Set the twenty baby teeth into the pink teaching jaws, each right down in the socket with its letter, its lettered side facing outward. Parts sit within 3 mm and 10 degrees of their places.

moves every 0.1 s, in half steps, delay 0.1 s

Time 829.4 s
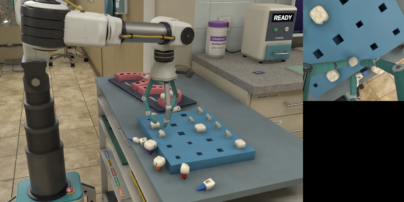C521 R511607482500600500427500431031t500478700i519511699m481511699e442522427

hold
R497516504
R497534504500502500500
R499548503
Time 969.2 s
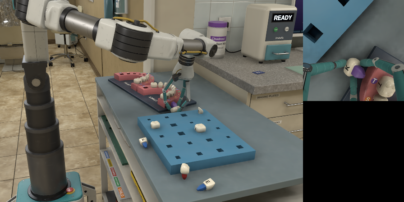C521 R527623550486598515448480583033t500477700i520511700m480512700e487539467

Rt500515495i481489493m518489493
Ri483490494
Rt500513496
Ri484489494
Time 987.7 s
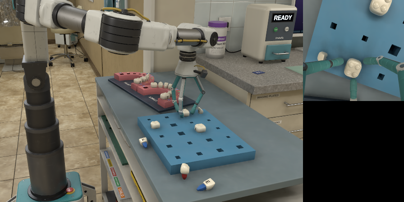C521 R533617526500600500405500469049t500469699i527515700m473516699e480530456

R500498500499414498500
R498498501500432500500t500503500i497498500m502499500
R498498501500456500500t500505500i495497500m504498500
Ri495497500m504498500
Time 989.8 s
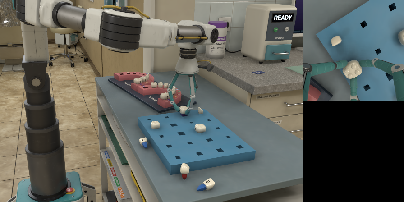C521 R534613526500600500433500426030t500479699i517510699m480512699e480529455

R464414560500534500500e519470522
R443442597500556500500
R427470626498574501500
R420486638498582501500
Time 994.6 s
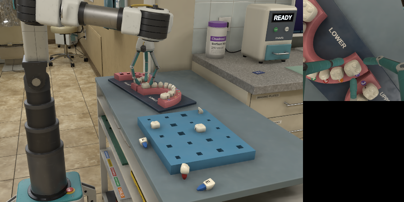C521 R495609593501600500418501557048t500470699i526515700m474515699e501532506

R498486349504498486500t500504500m504498500
R500492339504498486500t500505500i496497500m504498500
R497496338504498486500t500503499i497498499
R499498337503498485500t500507498i492495497m508496498
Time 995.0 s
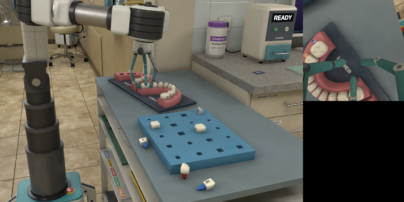C521 R495607567509599503417506556035t500476700i520512700m479512699e493528476

R496498336503498485500t500501500i499499500m501499500
R498498335503498485500t500504499i495497499m505497498
R498498335503500485500t500498501i503502502m498501501
R499498337503500485500
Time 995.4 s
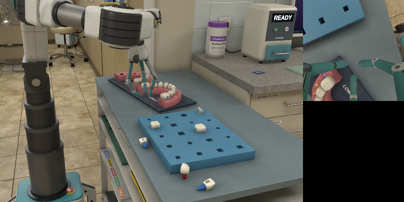C521 R495607544517598506417511555026t500480699i516509698m483510698e480527455

R497498338503498485500
R496498336503498485500
R498498335503498485500
R498498335505498484500e274470408
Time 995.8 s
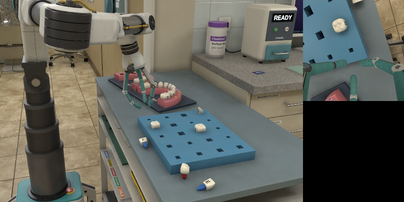C521 R496607518525597508418516555031t500478699i519511700m481511699e453524432

R499500337503498485500e278474433
R499506346504500486500
R497518363504500486500
R499532401
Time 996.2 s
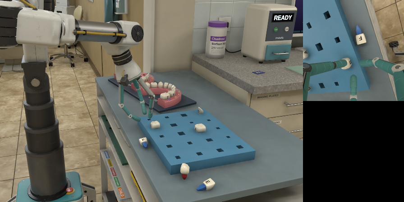C521 R496608493532594511419521555031t500478699i519511700m481511699e419520420

R498542442
R498534476
hold
R497506499
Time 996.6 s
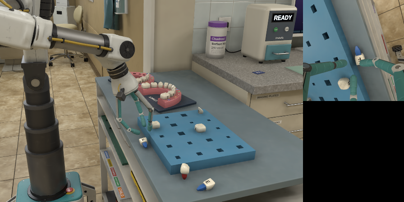C521 R495613482535593512420523555031t500478699i519511700m481511699e406517419

R498500501
hold
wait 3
R499496503
R500496504
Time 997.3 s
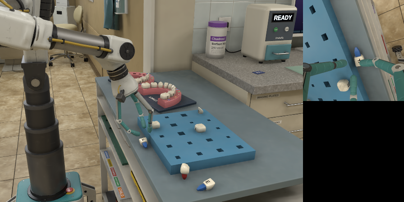C521 R495614482535593512420524555031t500478699i519511700m481511699e406517419

hold
hold
hold
hold
R496518500
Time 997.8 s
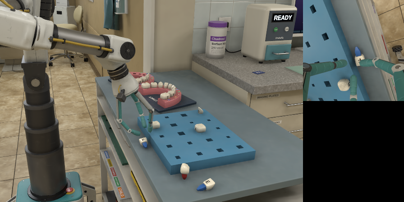C521 R496614482535593512420524555031t500478699i519511700m481511699e406517419

R496540500
R496556500
R496556500e522510502
R496540502
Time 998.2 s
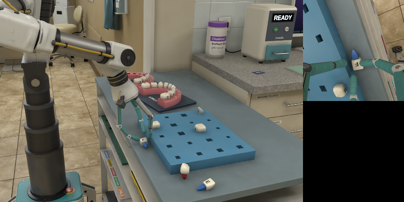C521 R495621482535593512420524555031t500478699i519511700m481511699e409518420

hold
hold
hold
Ri501501500
Rt500504500i495497500m504498500
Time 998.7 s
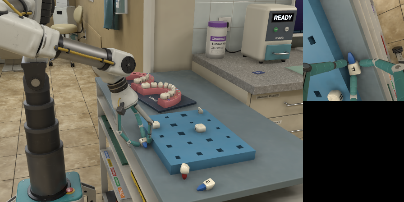C521 R495624482535593512420524555031t500478699i519511700m481511699e410519419

hold
Rt500504500m504498500
Rt500501500i499499500m500499500
Rt500504499i494496498m506497498
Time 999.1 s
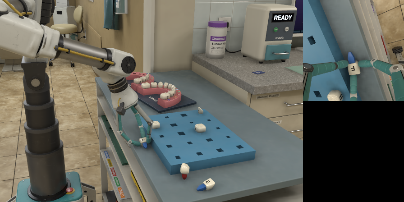C521 R495624482535593512420524555025t500481700i516509700m483510700e410519420

Rt500507498i490494496m509495497
hold
Rt500507498
hold
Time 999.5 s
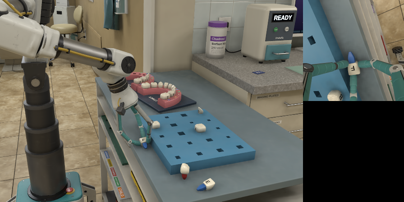C521 R495624482535593512420524555022t500481699i514508699m485509699e410519420

hold
R496496502500482500500
R494496501500462500500
R492496502500444500500
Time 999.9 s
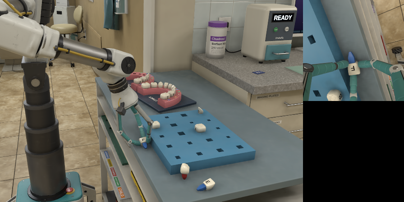C521 R495624482534593514416523549022t500482699i514508699m485509699e409518419

R490496503499434498500
R492496502501430497500e488494499
R490498503502430499500e496502500
R492498502502434499500e500506500
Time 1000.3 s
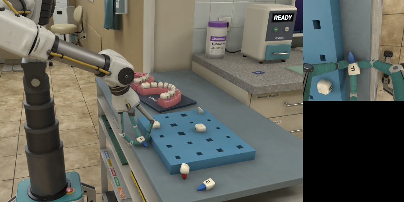C521 R493624483527593525404524516022t500482699i514508699m485509699e408516419

R492498502500442500500e507508501
R495498503499460498500
hold
hold
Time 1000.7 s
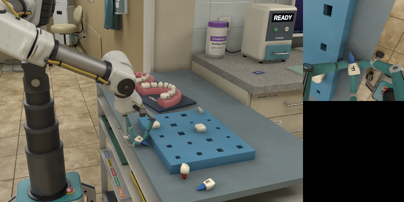C521 R492624484520593531403524491022t500482699i514508699m485509699e409517419

hold
Ri492493497
hold
hold
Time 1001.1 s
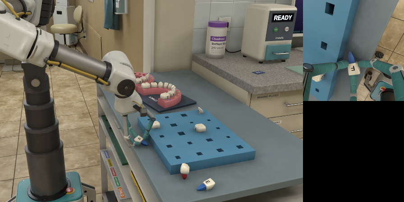C521 R492624484520593532403524490022t500482699i514508699m485509699e409517420

hold
R496496502
hold
hold
R496498502
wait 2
Rt500504499i496497499m504498499
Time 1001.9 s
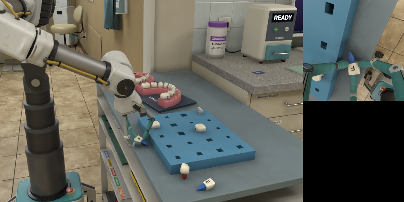C521 R492624484520593532403524490022t500482699i515508699m485509699e408517419

Rt500499500i500500501m500500501
Ri501500500m499500500
Rt500498500i501501500m499501500
Rt500498500i502501499m498501499
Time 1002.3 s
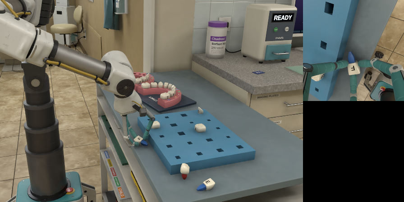C521 R492624484520593532403524490025t500480699i516509700m483509700e408517420

Rt500497500m498502500
Rt500496500i505503500m496502500
hold
hold
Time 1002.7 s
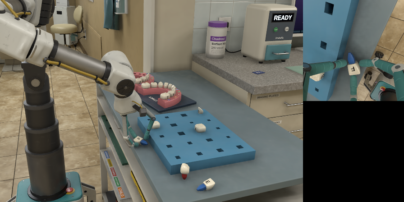C521 R492624484520593532403524490033t500476699i519511699m481511699e408517420

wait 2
Ri502501500
Ri502502500
hold
Ri502502500
hold
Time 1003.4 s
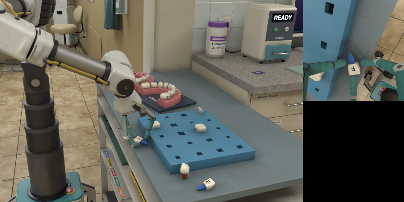C521 R492624484520593532403524490036t500475699i521512699m479512699e408517420

R498494501
R498472501i502501501
R499448503496494497500
R499440507480470488500i499499500
R499450510458442477500t500497500i501500500m497502500
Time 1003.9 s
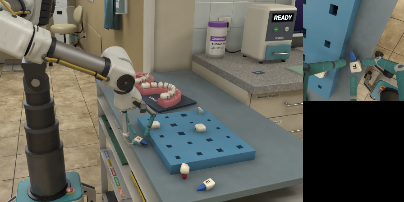C521 R492618484520593530404525486037t500475699i523513700m479512699e406516420

R499468512442418472500e530496500
R501484511432408471500e547504502
R504492512430404476500e565512506
R504496512426402481500
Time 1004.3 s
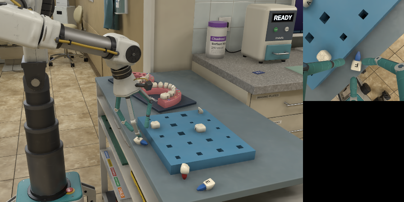C521 R492615484524596511422526443042t500472699i524514700m476514699e410516420

R504496512425404488500
R504496512426406494500
R503498510434422499500
R500498509446438502500
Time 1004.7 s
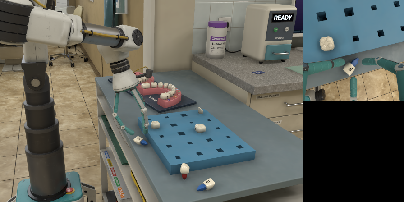C521 R493615483530594487465499406042t500472699i524514700m476514699e424518421

R498498505465462503500
hold
hold
hold
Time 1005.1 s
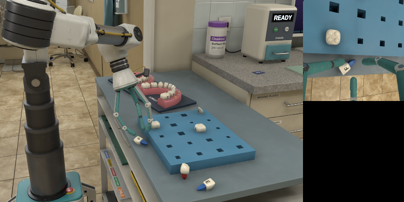C521 R493615483533591476486480403042t500472699i524514700m476514699e435521424

hold
R497520504500504500500
R497542504500508500500
R497558504
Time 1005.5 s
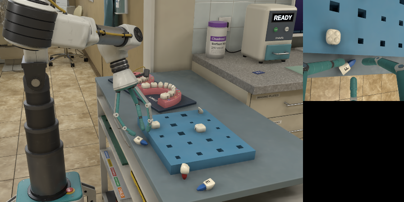C521 R494616483533591476485479403042t500472699i524514700m476514699e435521424

R499558503
R496540502
R496522502
hold
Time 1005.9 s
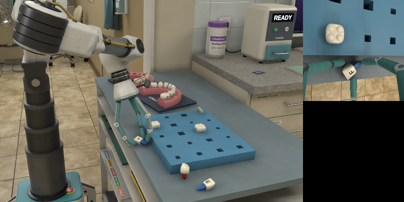C521 R494624483532591475483479404042t500473699i524514700m477514699e440524426

hold
R497504499500500500500
Rt500503501i495497500m503497501
hold
Rt500503501
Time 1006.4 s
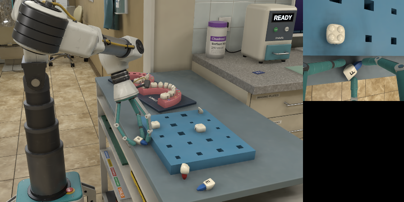C521 R494625484532591475483480404037t500475699i522512700m479514699e440524426

Rt500504500i495497500m504496500
Rt500504500i495497500m504496500
R497502499t500504500i495497500m504496500
Rt500499501i495497500m499499500
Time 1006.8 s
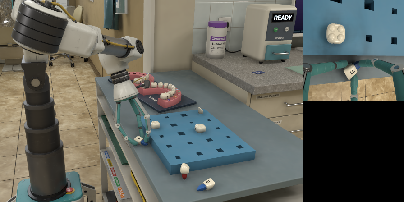C521 R493625484532591475483480404027t500480699i516509700m483511700e440524426

Rt500502500i496498499m503497499
Rt500507498i490494496m510493496
Rt500512496i484491493m517489494
Rt500514495i484491493m516489493
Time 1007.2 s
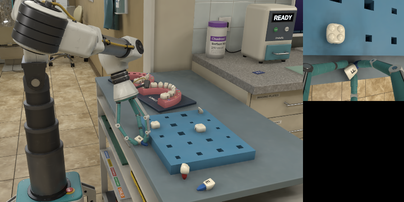C521 R493625484532591475483480404021t500481699i513507699m486511699e440524426

Ri487493495m513488494
hold
Rm512487495
hold
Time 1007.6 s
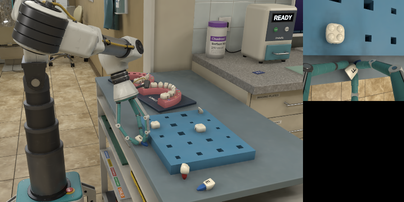C521 R494625483532591475482479404019t500482698i511506698m487511698e440524426

hold
R498478501i489494496m512485494
R498454501502502499500
R504424491512512493500
R512410480525526487500t500508498i496497500m506488497
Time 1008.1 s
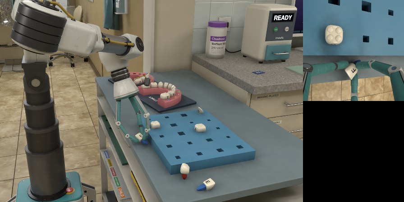C521 R494621483532591475482480404018t500482698i510506697m487510699e439523425

R524424460543548479500e365460464
R532452446558564473500t500510497i497497499
R541476437571576471500
R543490432576580473500i496497498m509488495
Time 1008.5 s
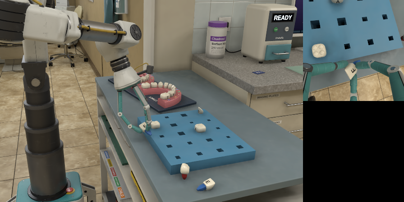C521 R499611477539591489452510413019t500481699i510506698m485509699e416516420

R543496432581582477500
R543498432584580482500e391500500
R545498432586580488500t500513496i495496498m511487495e410510501
R547498431588578491500t500514495i494494497m512485494e427528503
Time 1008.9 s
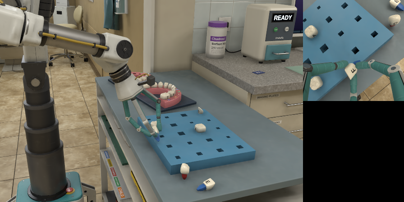C521 R506610467549587510425548454019t500481699i510506698m485509699e398515420

R548500429588576496500t500515495i493494497m513485493e443544504
R548500429590572499500t500513496e448572505
R546502430590570504500e458594507
R545502435590564506500i494495498
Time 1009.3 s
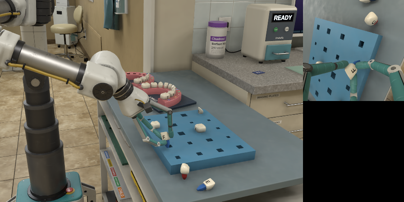C521 R513610458557578527418557507018t500481698i510505698m486509699e391520420

R538502448577552508500
R529498462563538507500
R518496479540524506500
R509496491t499509498i500498500m508489496
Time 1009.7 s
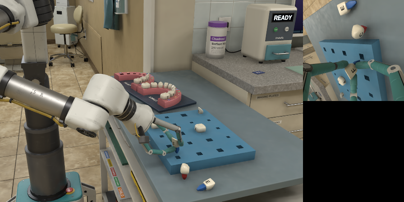C521 R519610450564566540425542550018t500481698i510505698m486509699e387534422

R502496499507506501500
Rt499510497
Rt499512496
hold
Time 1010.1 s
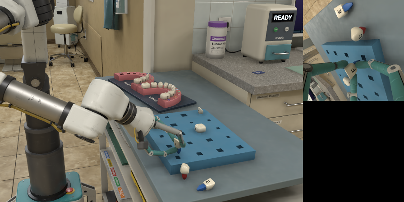C521 R520610449565564541426538556019t500481699i511505699m486509699e387536422

R500500504498504501500t499508498m507490497
R499502507497514506500t499507498i500499499m506491497
R499504510494524510500t500506499i500499500
R499504510492532511500m505492498
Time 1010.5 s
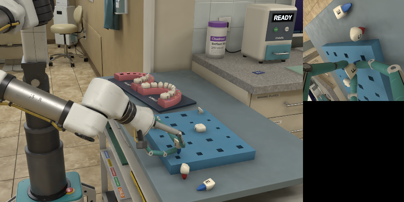C521 R520611450565566537429537559020t500481699i511505698m485509699e388532422

R498510513493532508500i501500500
R499516512496524505500
R500522509496514505500t500504499i501502500m502495499
R500522504495506507500i498500499m503496499
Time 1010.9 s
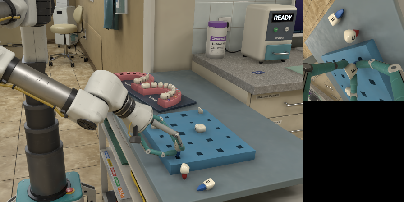C521 R520613450567570525436537568021t500481699i512505698m485509699e391522420

R501514502494502514500
R502504504490500524500e568446500
R504498507488500532500i500501500
R506496508486500537500
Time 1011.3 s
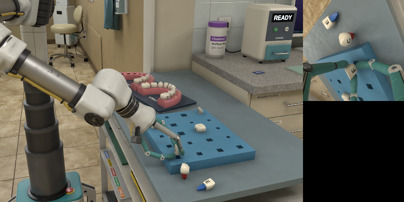C521 R520616450562576522434534567021t500481699i511506698m485510699e398516420

R506496508485502540500i498500500
R506496508485502540500
R506496508483502541500
R507498505483502541500
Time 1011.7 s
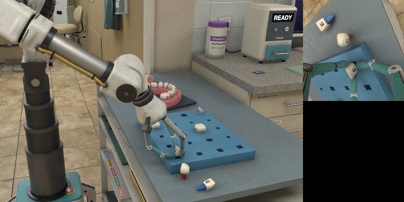C521 R520616450544588516428524566020t500481699i510506698m485510699e411507421

R507498505482500539500
R507498505482500539500
R507496505482500539500
R507496505483502541500
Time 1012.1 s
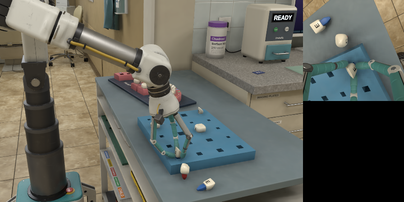C521 R520617450524597508424513564020t500481699i510506698m485510699e422510422

R507496505486502537500
R505496504488502532500
R502496504489500522500t500502499m502498499
R499496503493500513500t500499500m500501500
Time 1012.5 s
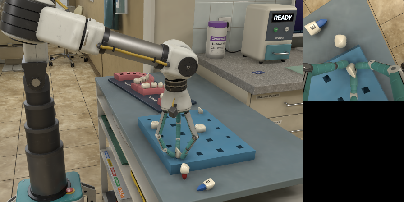C521 R521617450503600500423502564019t500481699i509506698m485510699e436519424

Ri501501500m499501500
R496496502t500498500i502501500m498501500
Rt500497500i503502500m498501500
Rt500497500i504502500m497501500
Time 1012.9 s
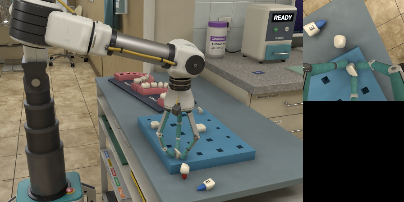C521 R520617450500600499423501564023t500479699i511507698m483511699e438520425

Rt500494501i510506501m494502500
Rt500496500i510505501
Rt500498500i508504501
hold
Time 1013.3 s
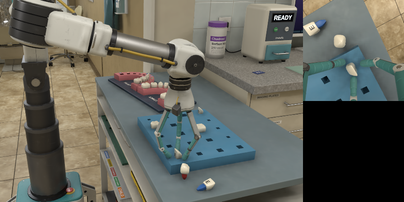C521 R520617450500600499423501564038t500473699i520512699m478513700e438520425

hold
hold
R498498501500520500500
R501498502502544499500
R503498501502572499500
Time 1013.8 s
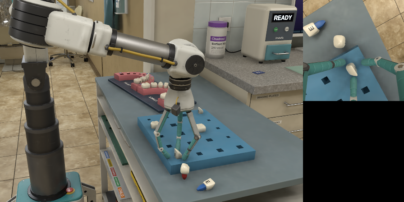C521 R521617450500600499429501570040t500474699i522513699m477513700e438520425

R503498501502588499500
R503496501500586500500
R501496502500572500500t500502500i498499500m502499500
R501496502500546500500t500504500i496498500m504497500
